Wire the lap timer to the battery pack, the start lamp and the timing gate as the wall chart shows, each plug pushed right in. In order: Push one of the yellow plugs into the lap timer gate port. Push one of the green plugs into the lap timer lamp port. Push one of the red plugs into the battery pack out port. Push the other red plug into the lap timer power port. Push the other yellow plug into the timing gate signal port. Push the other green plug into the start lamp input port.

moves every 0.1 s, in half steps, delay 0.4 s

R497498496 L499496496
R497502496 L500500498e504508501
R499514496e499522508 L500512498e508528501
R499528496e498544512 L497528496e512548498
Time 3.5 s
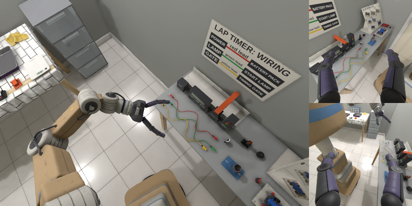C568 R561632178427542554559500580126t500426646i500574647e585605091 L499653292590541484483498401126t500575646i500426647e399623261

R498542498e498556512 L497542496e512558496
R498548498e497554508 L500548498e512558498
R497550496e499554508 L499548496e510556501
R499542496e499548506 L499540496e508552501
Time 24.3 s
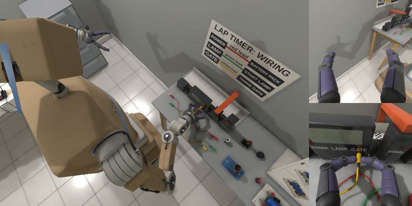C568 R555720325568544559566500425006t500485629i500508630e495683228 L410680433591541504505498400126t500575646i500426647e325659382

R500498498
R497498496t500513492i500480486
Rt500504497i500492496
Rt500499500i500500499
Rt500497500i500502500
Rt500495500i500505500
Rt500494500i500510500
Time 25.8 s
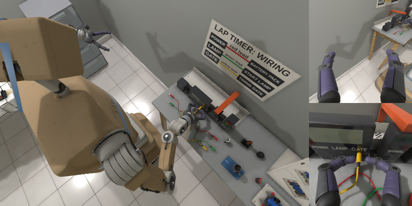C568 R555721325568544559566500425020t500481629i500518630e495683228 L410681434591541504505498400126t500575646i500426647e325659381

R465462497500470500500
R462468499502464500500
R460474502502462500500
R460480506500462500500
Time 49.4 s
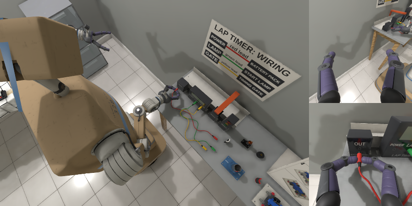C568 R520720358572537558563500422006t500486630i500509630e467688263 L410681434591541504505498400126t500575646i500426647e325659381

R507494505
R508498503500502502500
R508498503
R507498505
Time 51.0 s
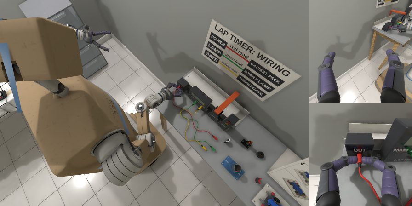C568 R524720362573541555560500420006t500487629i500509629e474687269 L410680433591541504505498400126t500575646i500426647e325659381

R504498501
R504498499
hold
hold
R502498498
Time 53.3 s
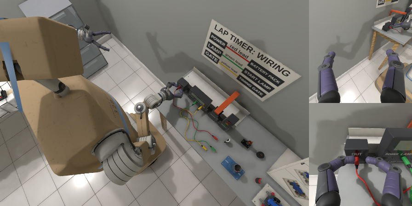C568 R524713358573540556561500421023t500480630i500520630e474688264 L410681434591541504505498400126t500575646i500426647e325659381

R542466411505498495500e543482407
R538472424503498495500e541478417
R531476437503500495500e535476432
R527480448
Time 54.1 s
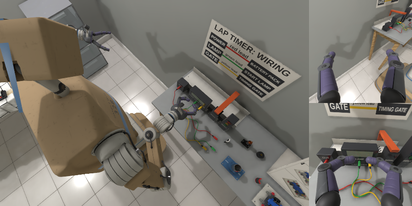C568 R539696325573532561564500424024t500479630i500520630e492684229 L410681433591541504505498400126t500575646i500426647e325659381

hold
B500496500
B500488500
B500479500
B500470500
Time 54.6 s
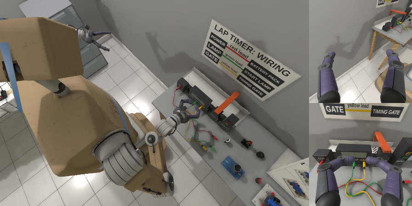C568 R541695321573531561564500423024t500479630i500520630e494682225 L410681434591541504505498400126t500575646i500426647e325659382

B500463500
B500455500
B500449500
B500443500
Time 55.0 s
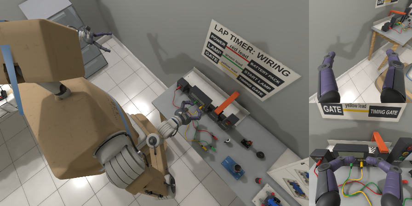C568 R544695318573531561564500423024t500479630i500520630e497682221 L413681430591540504505498400126t500575646i500426647e328659378

B499438500
B499433500
B500430500
B500428500
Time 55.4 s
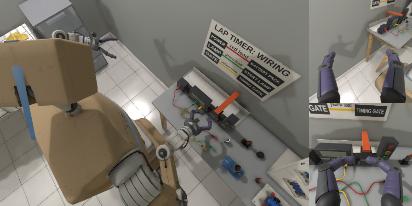C568 R554695306573531561564500423024t500479630i500520630e509682207 L423681418591541504505498400126t500575646i500426647e340659364

B500429500
B500429500
B499429500
B499432501
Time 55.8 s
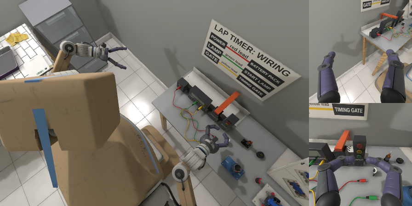C568 R574695282573531561564500423024t500479630i500520630e527682185 L443681394591541504505498400126t500575646i500426647e358659342

B500437500
B500442500
B500447500
B500454500
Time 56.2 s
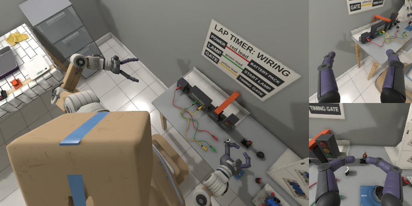C568 R591695262573531561564500423024t500479630i500520630e546682162 L460681374591541504505498400126t500575646i500426647e377659319

B499461500
B499469500
B500477500
B500486500
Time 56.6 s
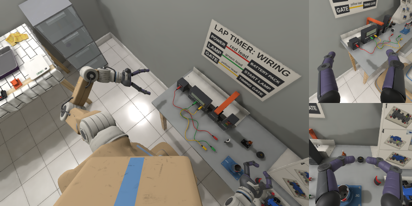C568 R608695242573531561564500423024t500479630i500520630e562682143 L477680354591541504506498400126t500575646i500426647e393659300

hold
hold
hold
R498498498
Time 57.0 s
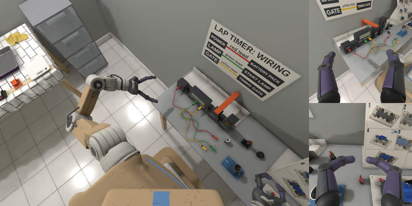C568 R618695228573531561564500423024t500479630i500520630e571682132 L487680340591541504505498400126t500575646i500426647e402659289

hold
hold
hold
hold
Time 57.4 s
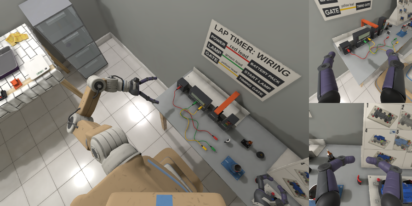C568 R619695228573531561564500423024t500479630i500520630e572682131 L488681340591541504505498400126t500575646i500426647e403659288

hold
hold
hold
hold
hold
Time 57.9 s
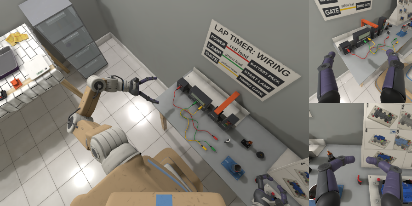C568 R619695228573531561564500423024t500479630i500520630e572682131 L488681340591541504505498400126t500575646i500426647e403659288

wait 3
L501496496t500499500i500501500
L512498484498504500500t500488500i500512500
L524498470494510499500i500512500e499492508
L536498456490516497500t500489500i500511500e498486514
L544498441488520498500t500493500i500511500e505492518
L554494426485524496500t500494500i500511500e513504518
L560488413483528494500t500495500i500511500
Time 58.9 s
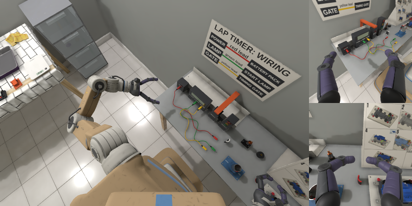C568 R619695228573531561564500423024t500479630i500520630e572682131 L490681338591541502503497400118t500568647i500433647e403659288

L563482402483530494500t500494500i500511500
L562478396481532497500t500493500i500511496
L559474392481534497500t500492500i500511492
L555470391483534494500t500492500i500512486
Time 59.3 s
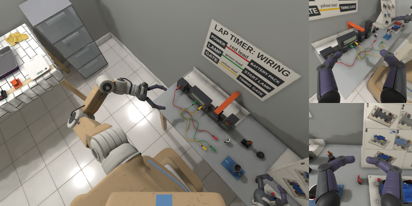C568 R619695228573531561564500423024t500479630i500520630e572682131 L500680325591538484488487402094t500557646i500446647e404658291

L551468392483534494500t500492497i500511487
L549468390485534494500t500492494i500511491
L551470388487536496500t500492491i500511496
L555476389489536495500t500490488i500510499
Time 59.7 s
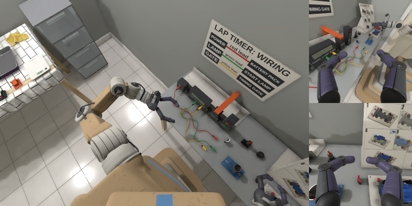C568 R619695228573531561564500423024t500479630i500520630e572683131 L512677306586532462468477408075t500550646i500459644e410661297

L562496398495536495500t500489489i500505500e612540520
L574516409501536496500t500491493i500504500e624530521
L587542441511528494500t500494497e623510525
L594562478520518495500t500495499
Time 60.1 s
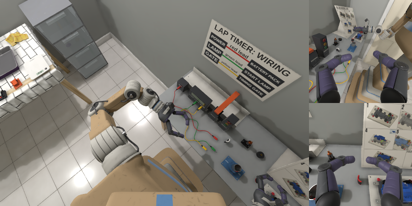C568 R619695228573531561564500423024t500479630i500520630e572683131 L525670280573523436443468424047t500538639i500474631e422665303

L596570510525508492500t500495500
L593566531527500492500t500496500
L593566545527494490500t500494499i500505498
L588566550527492490500t500497500i500501500
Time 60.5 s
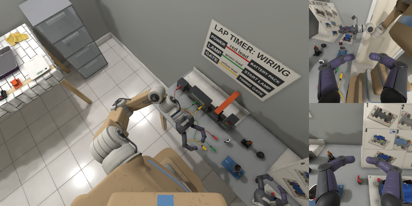C568 R619695228573531561564500423024t500479630i500520630e572682131 L541676264558523422426473438031t500527630i500479631e446671309

L580568549525490490500t500497499i500506498
L567572545521490491500t500500501i500498501
L538576529513492494500
L514580512
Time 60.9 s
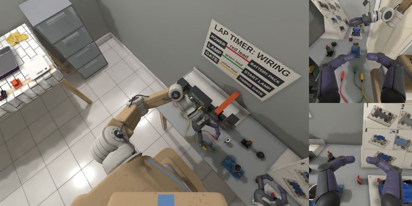C568 R619695228573531561564500423024t500479630i500520630e572682131 L561691272559532426425488435023t500521630i500481630e466669311

L500576502
L498562500
L500548498
L500536498
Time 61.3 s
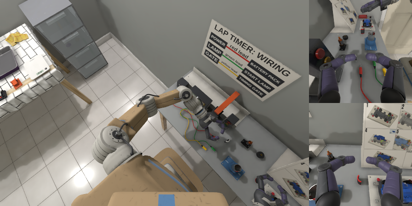C568 R619695228573531561564500423024t500479630i500520630e572682131 L573707280564537433427500431022t500520630i500481630e477666310

L498518500
hold
hold
L498498498
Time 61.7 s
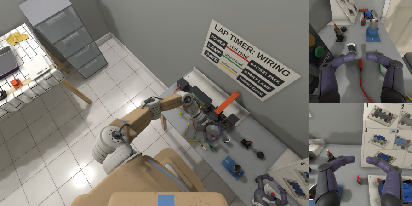C568 R619695228573531561564500423024t500479630i500520630e572682131 L573719280564537433428500431023t500520630i500480631e483667307

hold
hold
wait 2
L497494496
hold
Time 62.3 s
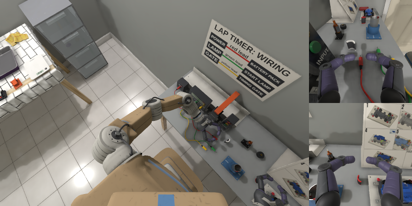C568 R619695228573531561564500423024t500479630i500520630e572682131 L573722280564538434428500430023t500520630i500480631e484667306

L495494497
hold
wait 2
L498510500
L498524500498500500500
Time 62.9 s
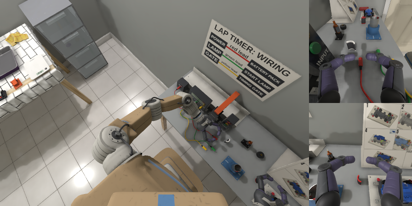C568 R619695228573531561564500423024t500479630i500520630e572682131 L573721280564538434428500430023t500520630i500480631e483667306

L498528500
L498526500
L498522498
L498514498
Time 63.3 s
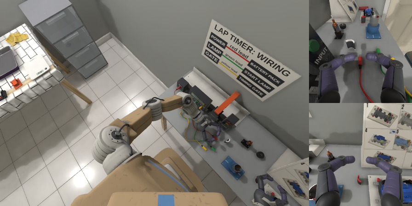C568 R619695228573531561564500423024t500479630i500520630e572682131 L572723280564538433428500431023t500520630i500480631e484667306

L498506498
hold
hold
Lt500495500i500505500
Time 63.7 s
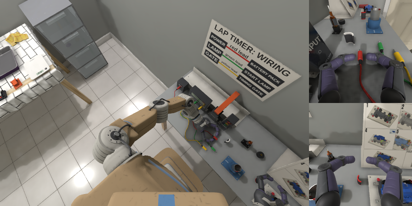C568 R619695228573531561564500423024t500479630i500520630e572682131 L572729280564537433428500431023t500520630i500480631e492664303

hold
hold
L496502501t500496500i500505500
Li500505500
Li500505500
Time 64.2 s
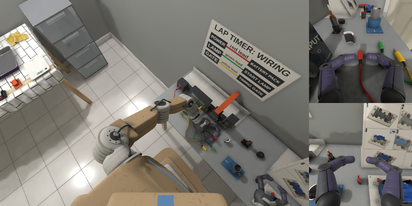C568 R619695228573531561564500423024t500479630i500520630e572682131 L572729280564537433428499431023t500521630i500481630e493664302

L496502499t500496499i500505500
Lt500496499i500505500
Lt500495500i500502500
Lt500497498i500505497
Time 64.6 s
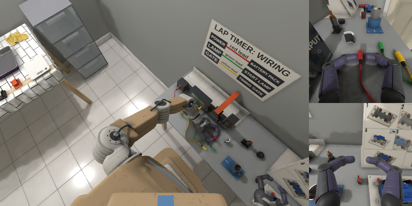C568 R619695228573531561564500423024t500479630i500520630e572682131 L572729280564537433428499431014t500517631i500486631e493664302

Lt500490494i500515490
Lt500485489i500524482
Lt500484488i500524481
Lt500483489i500526481
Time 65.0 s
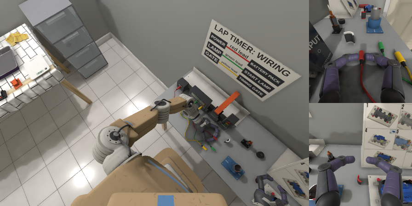C568 R619695228573531561564500423024t500479630i500520630e572682131 L572729280564537433428499431008t500515630i500490631e493664302

hold
hold
Lt500483488i500526480
L496498499
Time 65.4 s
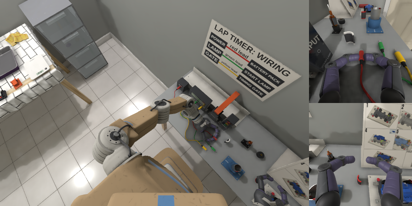C568 R619695228573531561564500423024t500479630i500520630e572682131 L573729280564537433428499431006t500514629i500491630e493664302

L492482501
L487458508500498500500
L473440522496490499500t500484489i500524481
L459434538494480499500t500487492i500521486
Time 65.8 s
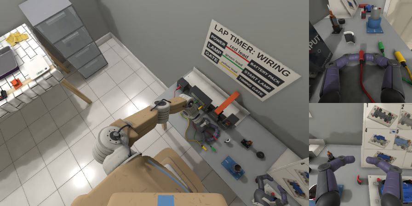C568 R619695228573531561564500423024t500479630i500520630e572682131 L573729280564537433428500430006t500514630i500491630e493664302

L449442550494470499500t500485490i500523483
L447454552492464499500t500483489i500525480
L447466554488462500500t500483488i500526479e393524485
L447474556488462500500
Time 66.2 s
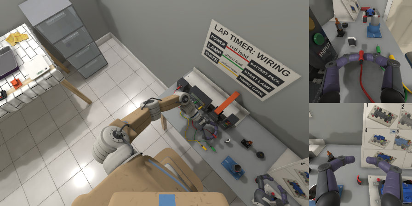C568 R619695228573531561564500423024t500479630i500520630e572682131 L569721284568537436432498427006t500513630i500491630e482668306

L449480554490462499500
L453486551490462497500
L455492551490460497500
L457494551488460500500
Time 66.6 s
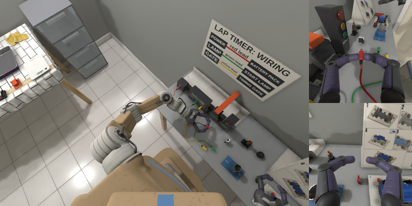C568 R619695228573531561564500423024t500479630i500520630e572682131 L560713294580535451450494414006t500513630i500491631e457676304

L460498548490460499500
L462502548490460499500
L466504545490462499500
L468506543490462499500
